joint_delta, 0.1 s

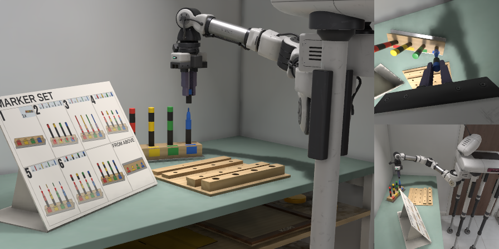R joints 45 106 -81 66 -78 106 -157, 835 -116 206, -2 1 -100, 0 -100 -1, 17. Torso joints 565. Base. Camera -597 1136 429, 74 -65 -17, -66 -76 1

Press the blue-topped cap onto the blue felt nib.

R503494497510497493504483
